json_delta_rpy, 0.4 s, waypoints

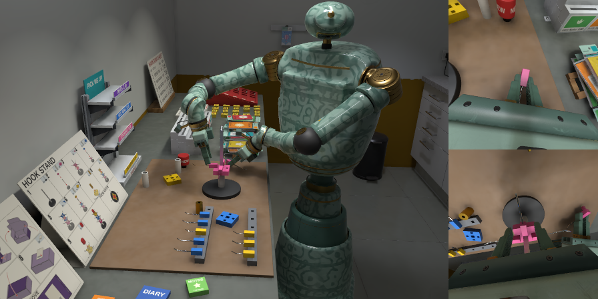R 459 -201 943, -18 17 -97, -70 -72 0, 45. L 264 -279 841, 27 -66 -70, -93 -37 -1, 13. Base. Camera 1326 878 1549, -61 -69 -38, -75 66 0

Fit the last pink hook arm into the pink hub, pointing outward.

{"right": {"position": {"x": 39.3, "y": -54.3, "z": 18.0}, "rotation": {"roll": -8.8, "pitch": -9.1, "yaw": 20.4}}, "left": {"position": {"x": 22.4, "y": 52.8, "z": 39.0}, "rotation": {"roll": 8.3, "pitch": 3.8, "yaw": 4.2}, "grip": 0.00}}
